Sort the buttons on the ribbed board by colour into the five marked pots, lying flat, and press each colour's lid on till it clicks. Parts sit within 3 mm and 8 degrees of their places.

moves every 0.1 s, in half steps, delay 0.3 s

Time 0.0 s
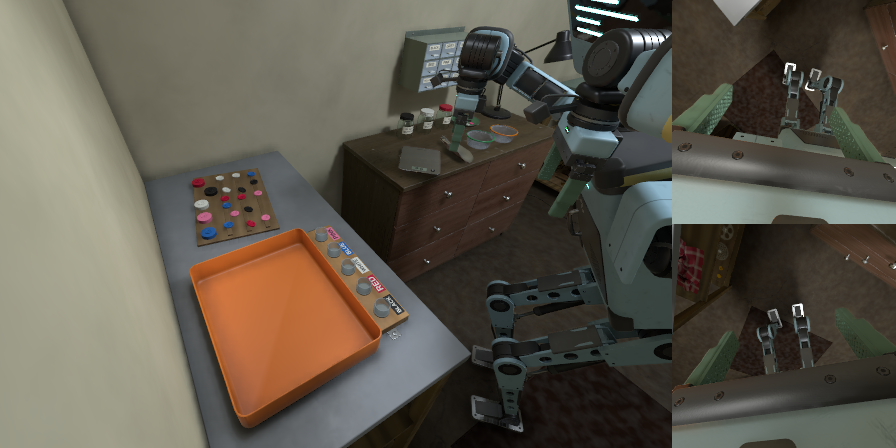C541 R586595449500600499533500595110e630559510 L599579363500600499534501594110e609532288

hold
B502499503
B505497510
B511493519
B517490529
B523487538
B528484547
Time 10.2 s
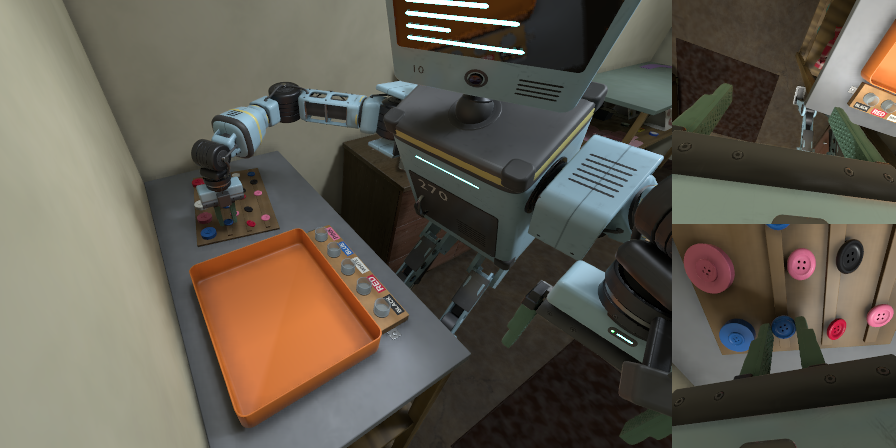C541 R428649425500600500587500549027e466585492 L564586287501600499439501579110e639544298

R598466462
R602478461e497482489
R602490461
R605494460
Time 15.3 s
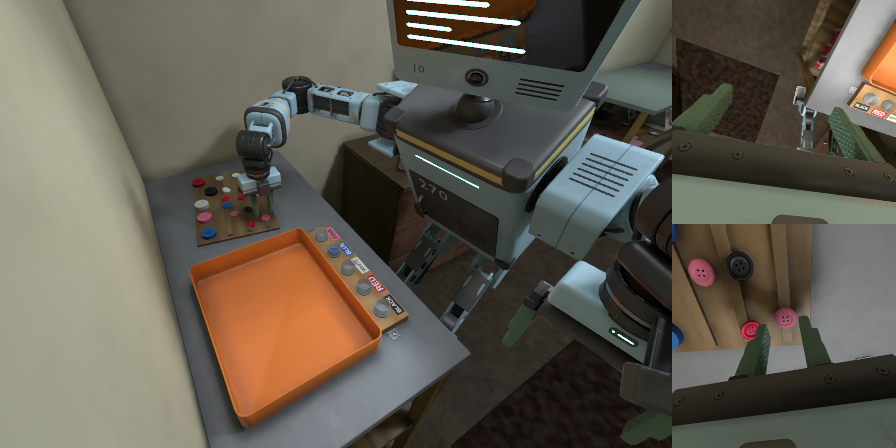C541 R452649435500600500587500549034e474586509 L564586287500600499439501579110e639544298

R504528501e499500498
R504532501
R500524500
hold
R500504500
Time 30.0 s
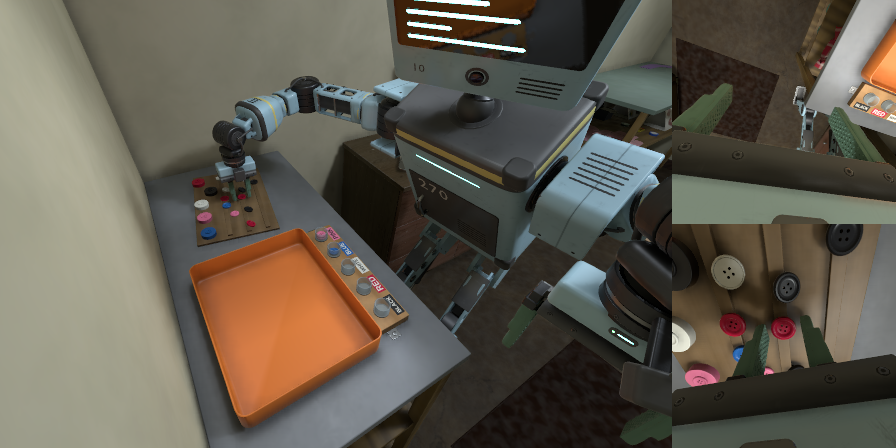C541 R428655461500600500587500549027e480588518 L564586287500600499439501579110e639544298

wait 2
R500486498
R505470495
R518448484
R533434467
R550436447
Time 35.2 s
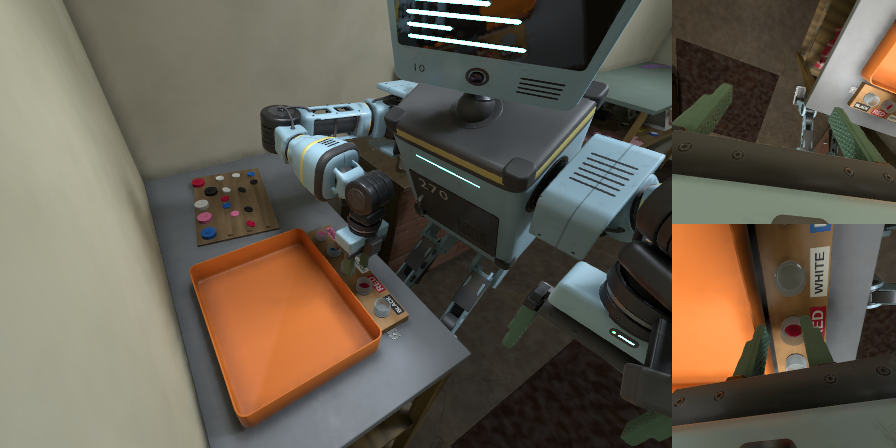C541 R514638375495600501574503567037e469580436 L564586287500600499439501579110e639544298

R418496566504466509500e482492597
R418498566504466507500e488498598
R416498566504466507500e494500598
R418500566504466507500e501504595
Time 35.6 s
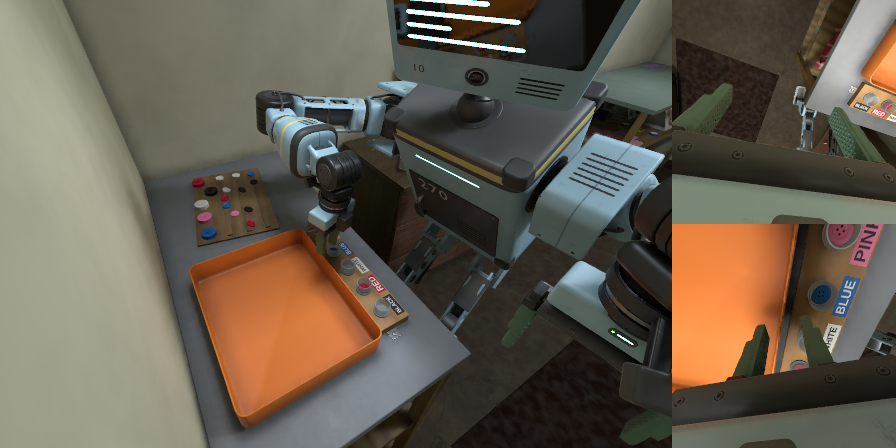C541 R494636391488599500551506586037e464578456 L564586287500600499439501579110e639544298

R418500564504466507500e506504592
R418500564504466509500e514502594
R418502566504466509500
R416504564504466507500
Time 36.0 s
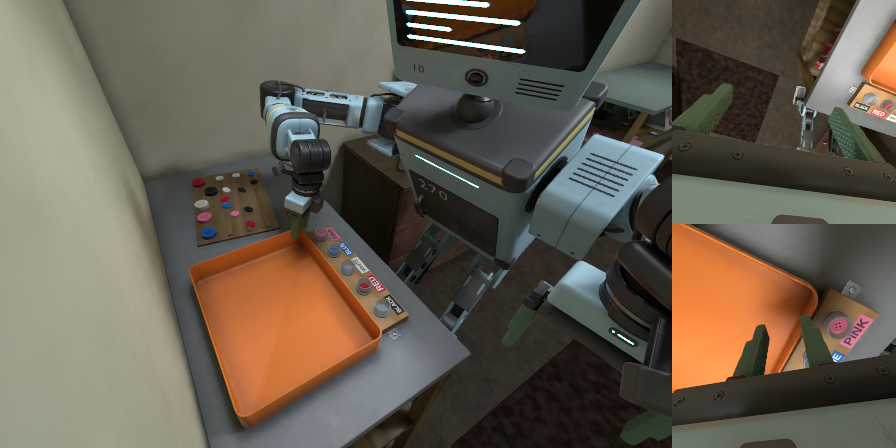C541 R478636403484599499531506595037e464579478 L564586287500600499439501579110e639544298

R418516564504466507500
R421518563502464509500
R428526558504464507500
R437532548504466507500
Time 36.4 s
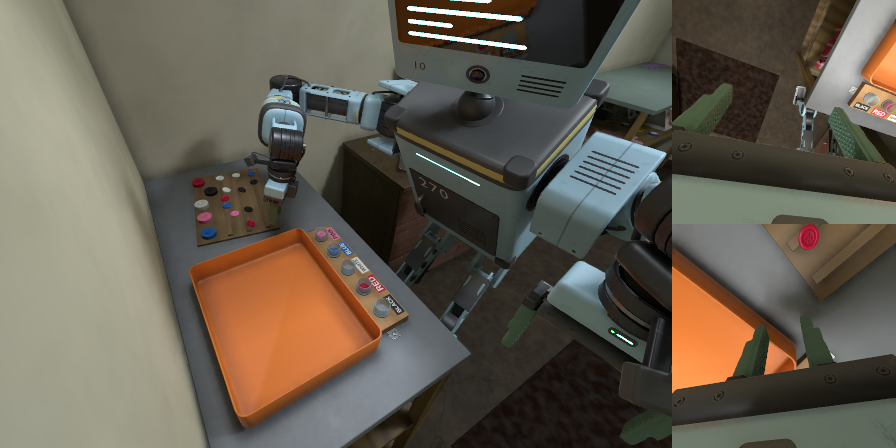C541 R458638418478597496502505600037e468581496 L564587287501600499439501579110e640543297

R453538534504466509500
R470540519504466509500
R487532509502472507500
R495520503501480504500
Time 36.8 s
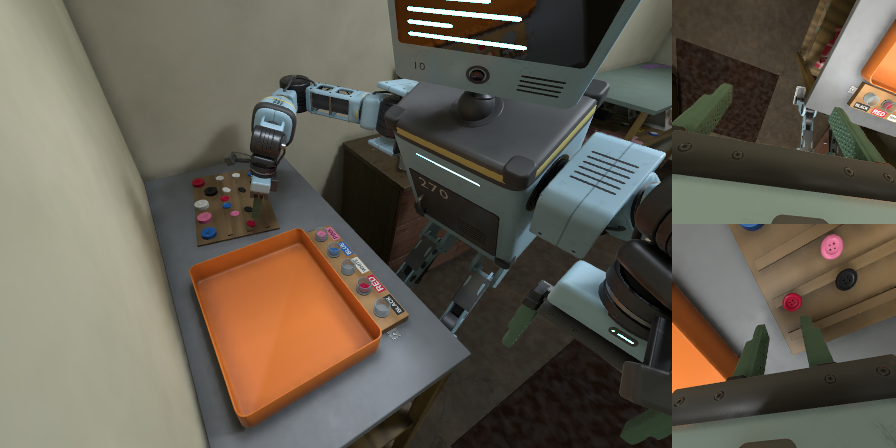C541 R445645428474596492476502597037e473585508 L564586287500600499439501579110e640543297

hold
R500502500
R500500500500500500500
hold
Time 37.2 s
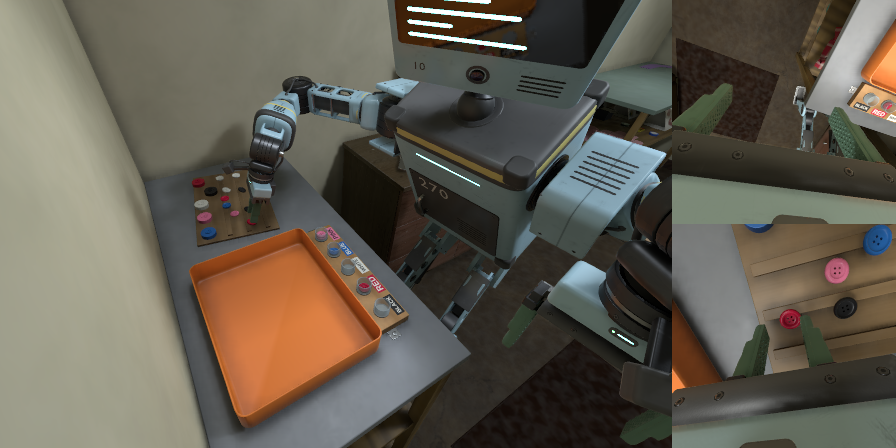C541 R444649428472595489464500593037e474586510 L564586287500600499439501579110e640543298

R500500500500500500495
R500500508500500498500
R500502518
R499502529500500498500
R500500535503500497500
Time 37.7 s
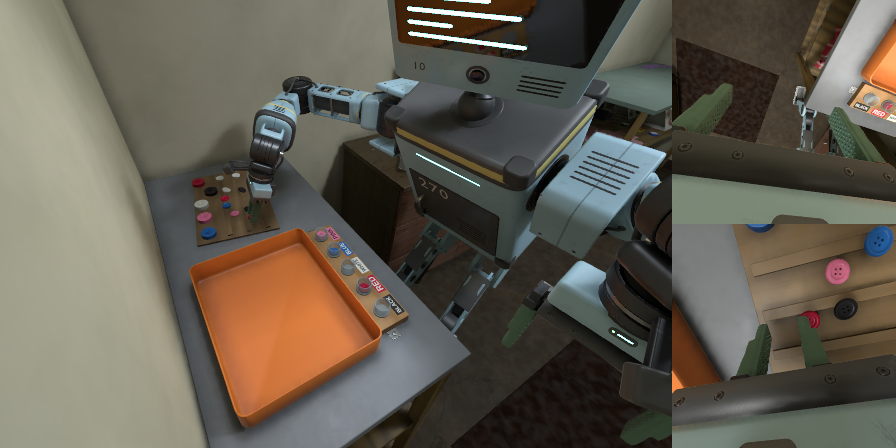C541 R444649429473596489464500593032e475586510 L564586287500600499439501579110e640543298

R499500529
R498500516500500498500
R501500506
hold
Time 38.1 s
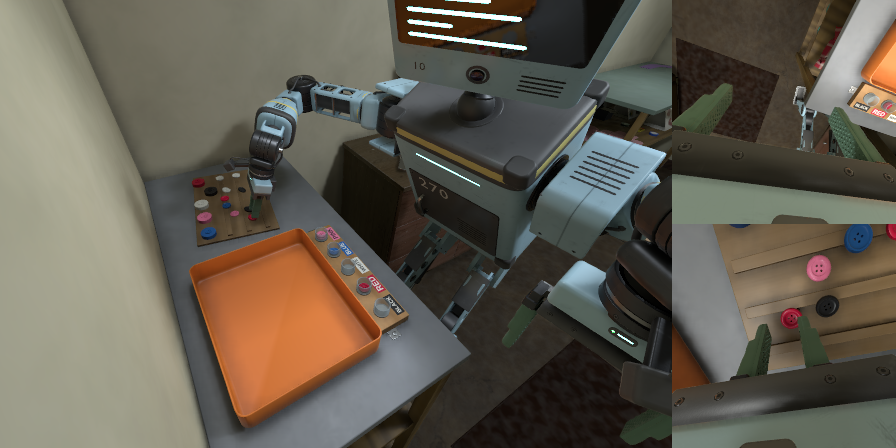C541 R444649435474596490464500593032e478586515 L564586287500600499439501579110e640543297

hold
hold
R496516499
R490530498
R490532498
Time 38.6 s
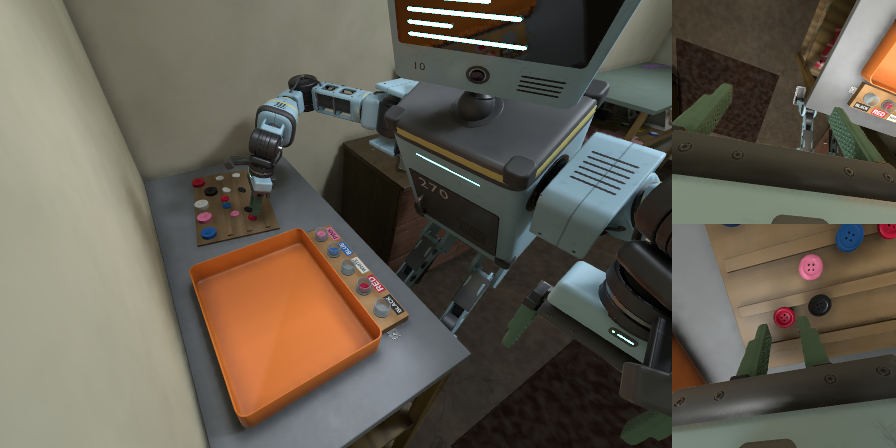C541 R444649436475596490464500593032e478586516 L564586287500600499439501579110e640543297

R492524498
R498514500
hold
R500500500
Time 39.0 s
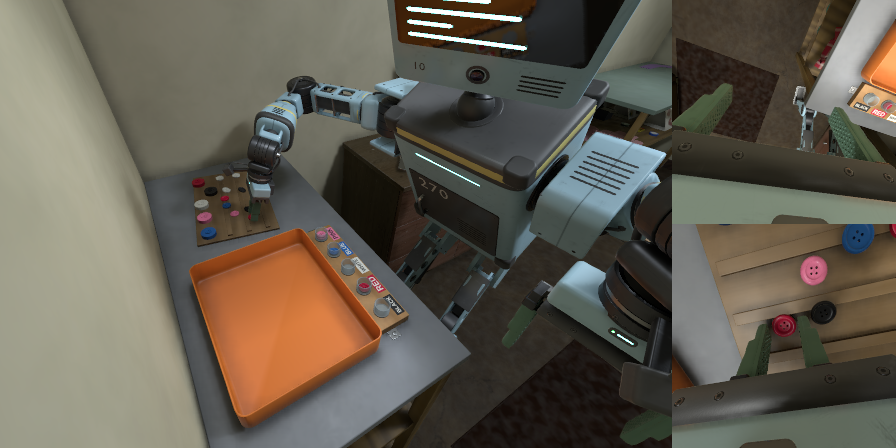C541 R442656436475596490464500593032e477588514 L564586287500600499439501579110e640543297

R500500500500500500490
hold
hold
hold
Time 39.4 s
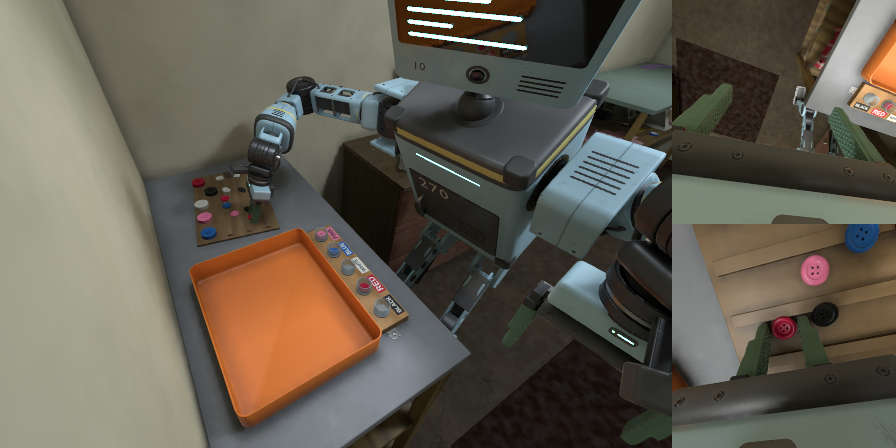C541 R442656436475596490464500593031e477588514 L564586287500600499439501579110e640543298

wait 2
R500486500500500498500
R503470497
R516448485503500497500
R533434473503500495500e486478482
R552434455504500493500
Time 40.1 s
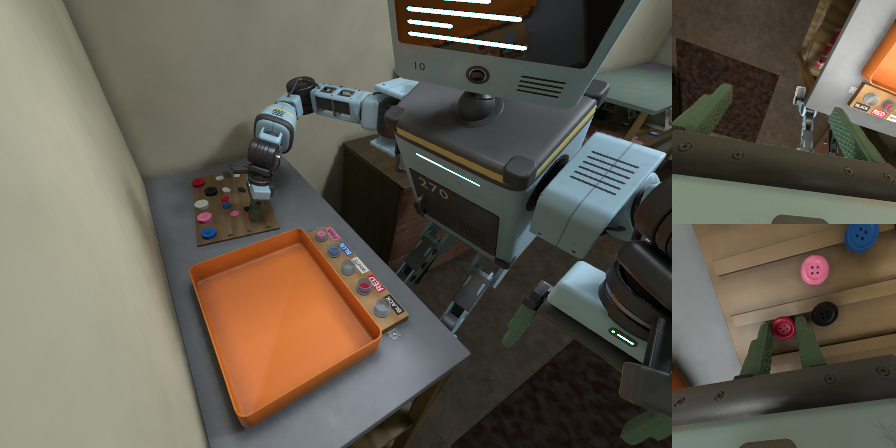C541 R442654436476597490464500593027e477587514 L564586287500600499439501579110e640543297

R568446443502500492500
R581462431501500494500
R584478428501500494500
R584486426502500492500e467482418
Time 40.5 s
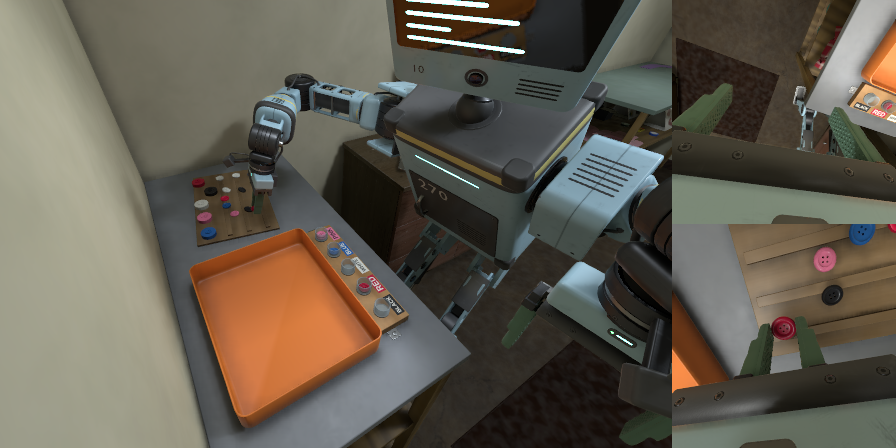C541 R451641429479598492464500593027e473583508 L564586287500600499439501579110e639544298

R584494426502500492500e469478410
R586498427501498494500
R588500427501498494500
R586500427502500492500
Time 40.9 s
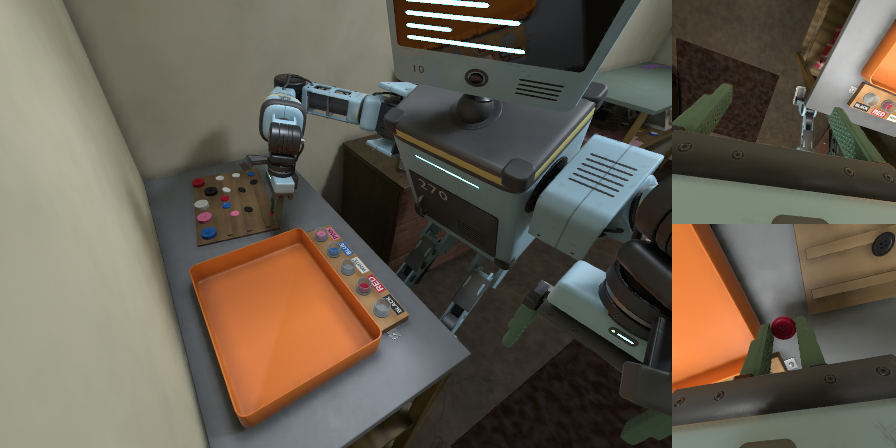C541 R469636413484599494464500593027e466579491 L564586287500600499439501579110e639544298

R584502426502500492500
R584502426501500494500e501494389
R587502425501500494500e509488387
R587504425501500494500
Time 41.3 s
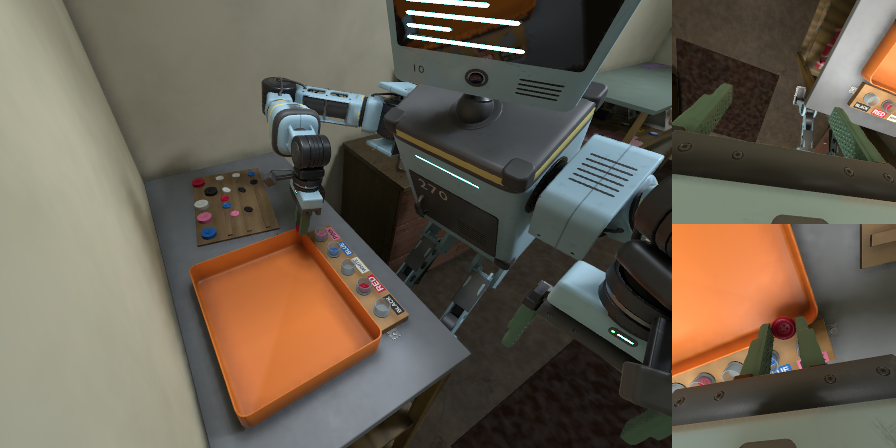C541 R488636398489599496464499593027e463578468 L564586287501600499439501579110e639544298

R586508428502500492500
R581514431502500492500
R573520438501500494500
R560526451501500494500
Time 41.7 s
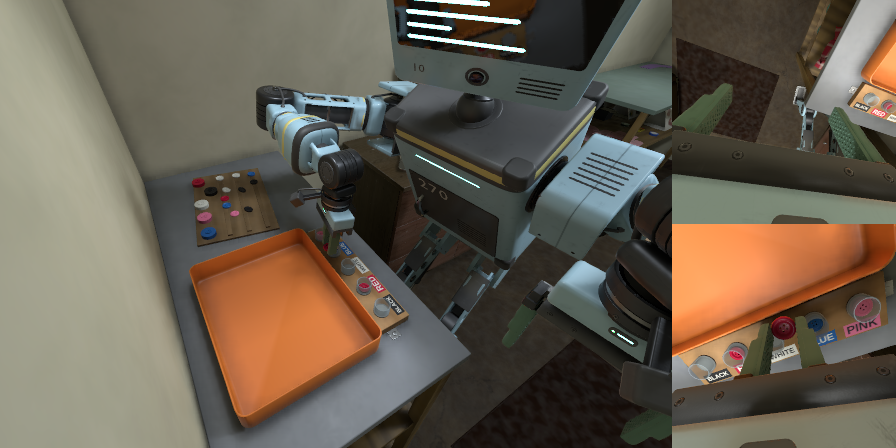C541 R507637382493600498464499593027e467577443 L564586287501600499439501579110e639544298

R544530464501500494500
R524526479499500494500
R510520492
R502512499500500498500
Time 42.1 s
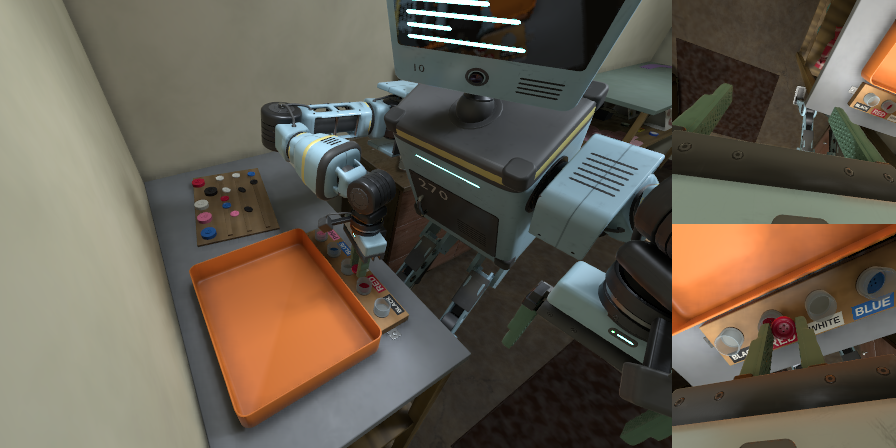C541 R521641370497600500464499593027e473581427 L564586287501600499439501579110e639544298

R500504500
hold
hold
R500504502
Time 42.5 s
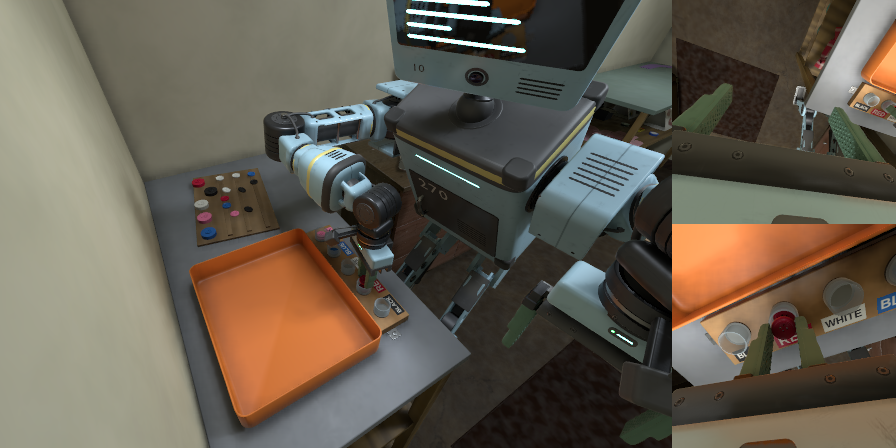C541 R524645368500600500464499593027e473583426 L564586287500600499439501579110e639544298

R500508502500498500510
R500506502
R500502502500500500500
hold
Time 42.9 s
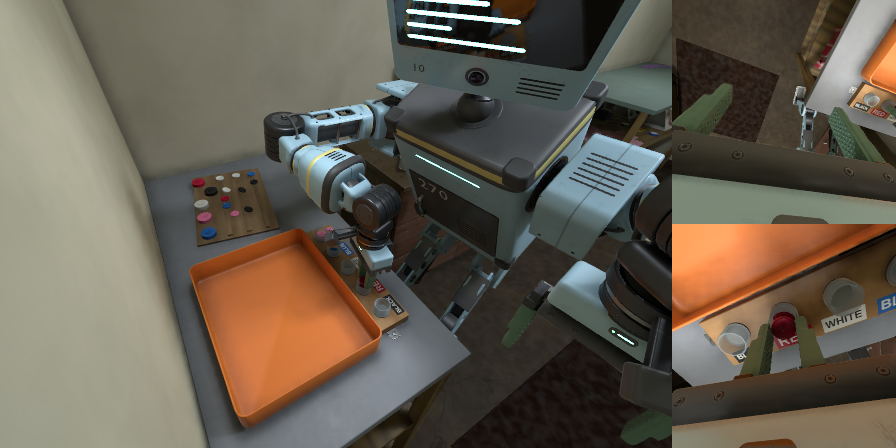C541 R523646368500600501464499593031e473584426 L564586287500600499439501579110e639544298

hold
hold
R498488501
R490476508499500504500e496478509
R471466524497500505500e486468532
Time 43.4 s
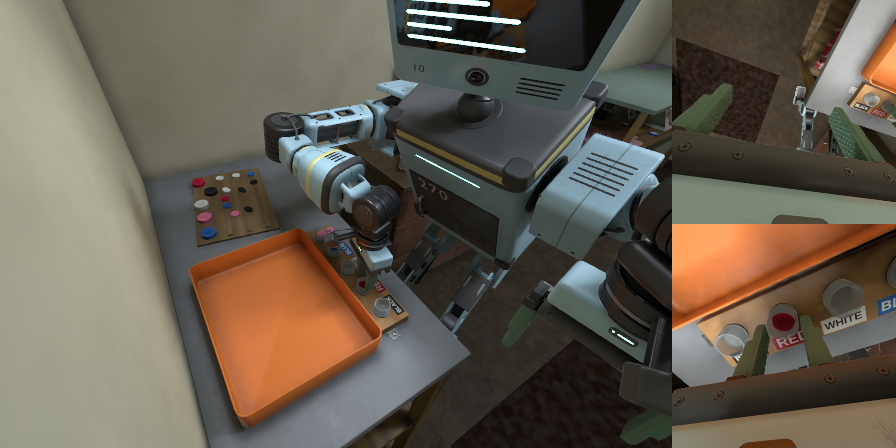C541 R523646368500600501464499593037e473584427 L564586287500600499439501579110e639544298

R452464544497500505500
R436468560496500507500
R427480571498500508500
R422486573498500508500
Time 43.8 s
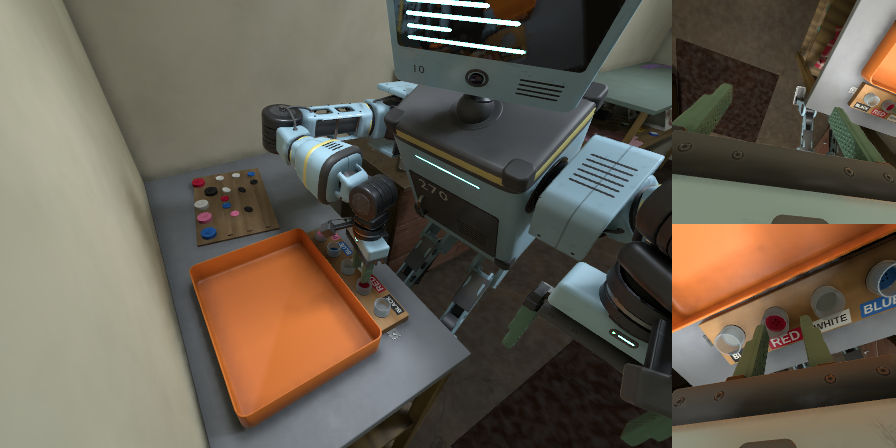C541 R518640373497600499464500593037e470579434 L564586287500600499439501579110e639544298

R422492573499500506500
R422496573499500506500e488494606
R422498575498500508500
R422498575498502508500
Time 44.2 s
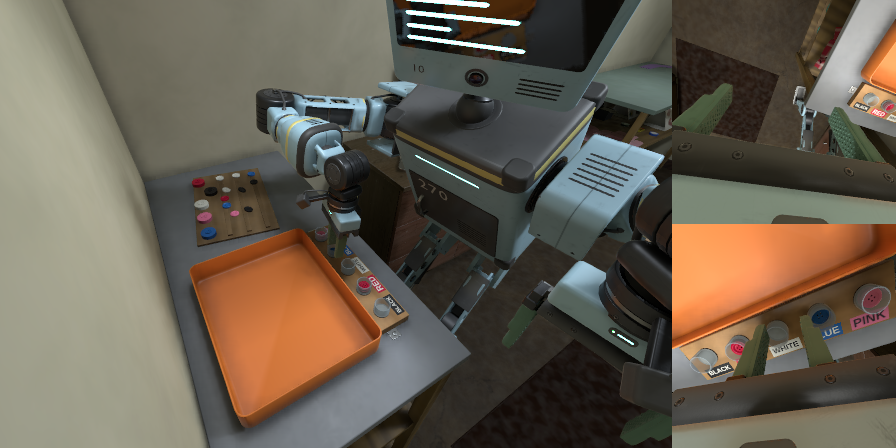C541 R501636388492600496464500593037e464577456 L564586287500600499439501579110e639544298

R422502575498502508500
R420500573498500508500
R420500575498500508500
R422500575498500508500e531510600
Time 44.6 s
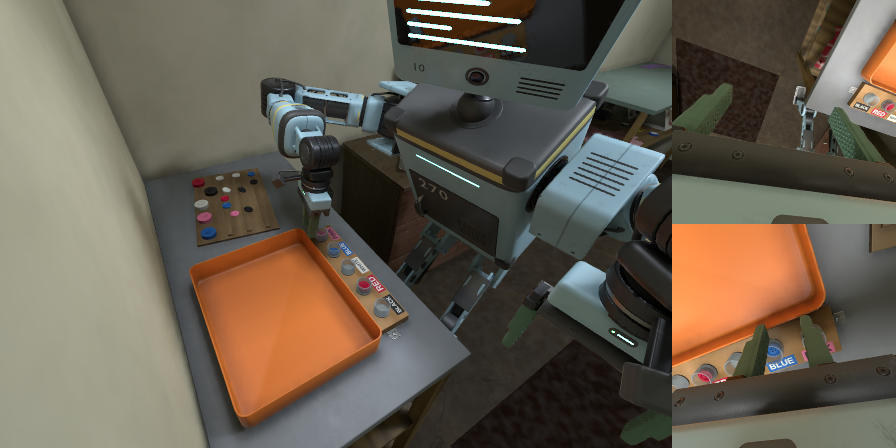C541 R484636404486599494464501593037e464578480 L564586287500600499439501579110e639544298

R422500573498500508500e535506591
R422502573498500508500
R422506575498500508500
R422510575499500506500
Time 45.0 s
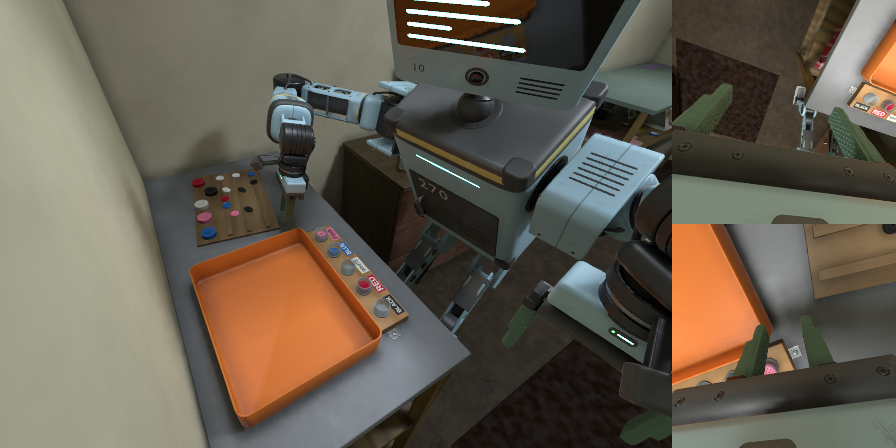C541 R467636420481598492464501593037e470581502 L564586287500600499439501579110e639544298

R423516572499500506500
R430526565498502508500
R439534557498502508500
R455540542498500508500
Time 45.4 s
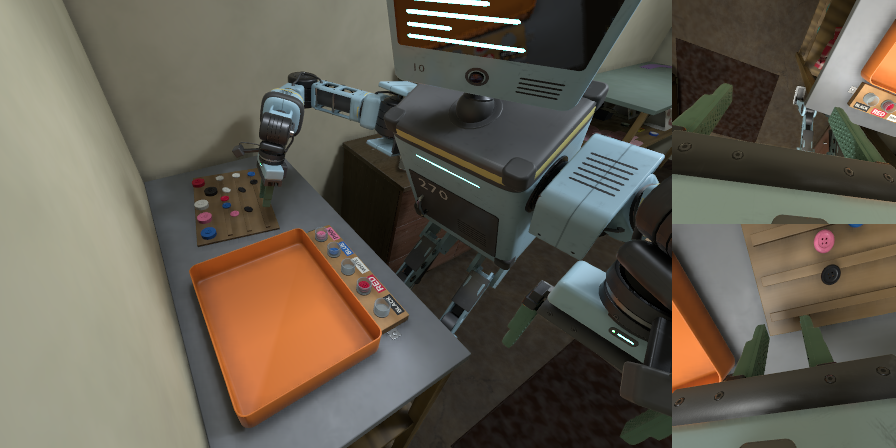C541 R448639438476597490464501593037e479584517 L564586287500600499439501579110e639544298

R470542528498500508500
R485532513499500506500
R495520503499500504500
R500510500499500504500
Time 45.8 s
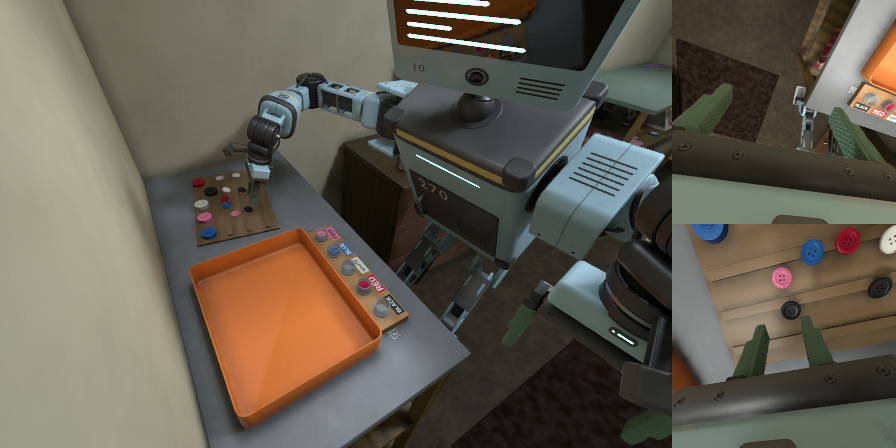C541 R439647446471595489464500593037e485587524 L564586287500600499439501579110e639544298

hold
R500500500
hold
R498502500
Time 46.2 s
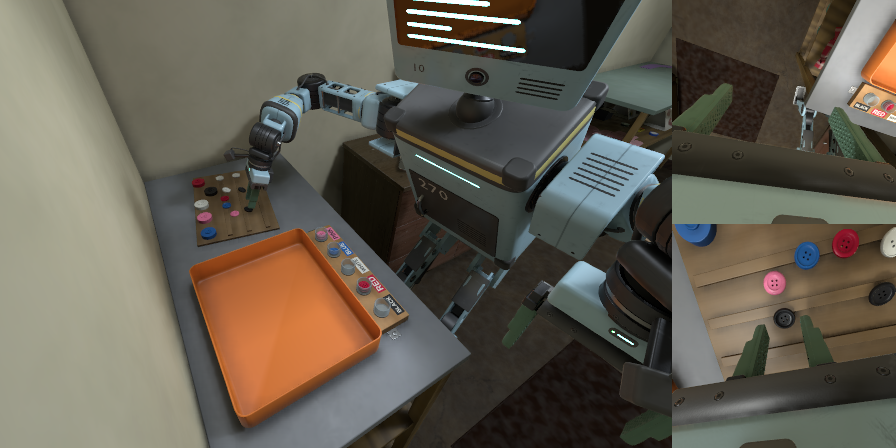C541 R439649446469594488464500593037e485587524 L564586287500600499439501579110e639544298

R494514499
R491526496
R491528496
R492524498
R496514499
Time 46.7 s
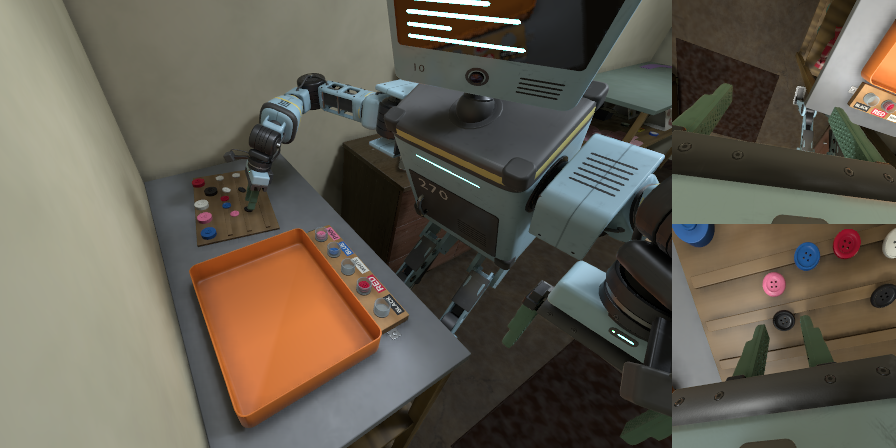C541 R438652446469594488464500593037e484588523 L564586287500600499439501579110e639544298

hold
R500500500
R500500500500500500485
hold
